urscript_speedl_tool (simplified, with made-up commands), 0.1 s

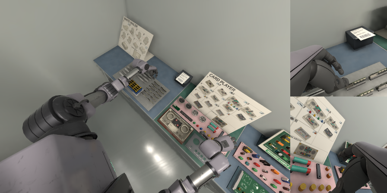R 488 731 31, 39 92 3, 89 -38 26, 96, tips 15 -12 123, 26 105 124, 5 106 125, -16 106 122, -40 102 103. L 85 771 559, 26 93 -27, -72 0 -70, 0, tips 23 -33 125, 22 -60 126, 5 -35 73, -11 -33 67, -26 -32 62. Base. Camera 869, 0 90 43, 100 0 0

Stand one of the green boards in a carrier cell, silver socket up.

right: speedl(in_tool([0.000, 0.000, 0.000, 0.00, 0.00, 0.00]), a=5)
right: rq_move(0)
right: set_thumb([0.000, 0.000, 0.000])
right: set_index([0.000, 0.000, 0.000])
right: set_middle([0.000, 0.000, 0.000])
right: set_ring([0.000, 0.000, 0.000])
right: set_little([0.000, 0.000, 0.000])
left: speedl(in_tool([-0.017, -0.002, 0.039, 0.00, 0.00, 0.00]), a=5)
left: rq_move(255)
left: set_thumb([0.000, 0.000, 0.000])
left: set_index([0.000, 0.000, 0.000])
left: set_middle([0.000, 0.000, 0.000])
left: set_ring([0.000, 0.000, 0.000])
left: set_little([0.000, 0.000, 0.000])
set_base([0.000, 0.000, 0.00])
